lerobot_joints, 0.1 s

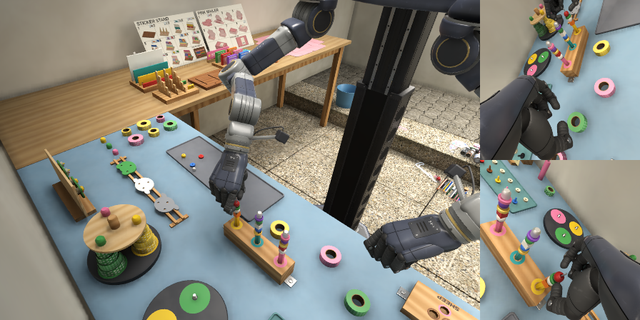R joints 21 58 -74 76 41 -60 26, 588 -7 920, 0 4 -100, 89 45 2, 14, tips 18 26 107, 17 68 108, 6 43 74, -10 40 65, -22 40 58. L joints 80 63 -84 90 89 -67 -45, 471 320 942, 1 -2 -100, -66 75 -2, 11, tips 18 -29 106, 17 -65 108, 7 -44 74, -10 -40 66, -22 -39 60. Torso joints 630. Base. Camera 907 356 1444, -53 -58 -62, -74 67 0
{"right_j1.pos": 20.5, "right_j2.pos": 57.7, "right_j3.pos": -73.9, "right_j4.pos": 76.1, "right_j5.pos": 40.6, "right_j6.pos": -59.9, "right_j7.pos": 26.4, "right_grip.pos": 15, "right_thumb_x.pos": 17.6, "right_thumb_y.pos": 25.8, "right_thumb_z.pos": 106.6, "right_index_x.pos": 17.5, "right_index_y.pos": 67.7, "right_index_z.pos": 108.2, "right_middle_x.pos": 6.5, "right_middle_y.pos": 43.0, "right_middle_z.pos": 73.6, "right_ring_x.pos": -9.8, "right_ring_y.pos": 39.5, "right_ring_z.pos": 64.6, "right_little_x.pos": -22.1, "right_little_y.pos": 40.3, "right_little_z.pos": 57.6, "left_j1.pos": 79.6, "left_j2.pos": 62.7, "left_j3.pos": -84.0, "left_j4.pos": 90.0, "left_j5.pos": 88.8, "left_j6.pos": -66.8, "left_j7.pos": -45.3, "left_grip.pos": 11, "left_thumb_x.pos": 17.9, "left_thumb_y.pos": -28.9, "left_thumb_z.pos": 106.2, "left_index_x.pos": 17.4, "left_index_y.pos": -65.4, "left_index_z.pos": 108.0, "left_middle_x.pos": 6.6, "left_middle_y.pos": -43.7, "left_middle_z.pos": 74.1, "left_ring_x.pos": -10.2, "left_ring_y.pos": -40.3, "left_ring_z.pos": 65.6, "left_little_x.pos": -21.7, "left_little_y.pos": -39.0, "left_little_z.pos": 59.9, "t1.pos": 629.6, "forward.pos": 0.0, "left.pos": 0.0, "turn_left.pos": 0.0}

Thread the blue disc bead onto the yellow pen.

{"right_j1.pos": 21.0, "right_j2.pos": 57.8, "right_j3.pos": -73.9, "right_j4.pos": 76.1, "right_j5.pos": 41.8, "right_j6.pos": -59.2, "right_j7.pos": 24.3, "right_grip.pos": 15, "right_thumb_x.pos": 17.5, "right_thumb_y.pos": 25.8, "right_thumb_z.pos": 106.6, "right_index_x.pos": 17.5, "right_index_y.pos": 67.7, "right_index_z.pos": 108.2, "right_middle_x.pos": 6.5, "right_middle_y.pos": 43.0, "right_middle_z.pos": 74.0, "right_ring_x.pos": -9.8, "right_ring_y.pos": 40.5, "right_ring_z.pos": 66.1, "right_little_x.pos": -21.1, "right_little_y.pos": 39.3, "right_little_z.pos": 59.4, "left_j1.pos": 79.6, "left_j2.pos": 62.7, "left_j3.pos": -84.0, "left_j4.pos": 90.0, "left_j5.pos": 88.8, "left_j6.pos": -66.8, "left_j7.pos": -45.2, "left_grip.pos": 11, "left_thumb_x.pos": 17.9, "left_thumb_y.pos": -28.9, "left_thumb_z.pos": 106.2, "left_index_x.pos": 18.0, "left_index_y.pos": -65.2, "left_index_z.pos": 107.7, "left_middle_x.pos": 6.6, "left_middle_y.pos": -43.9, "left_middle_z.pos": 73.6, "left_ring_x.pos": -10.3, "left_ring_y.pos": -40.3, "left_ring_z.pos": 65.7, "left_little_x.pos": -21.4, "left_little_y.pos": -39.0, "left_little_z.pos": 60.0, "t1.pos": 629.6, "forward.pos": 0.0, "left.pos": -0.1, "turn_left.pos": 0.0}
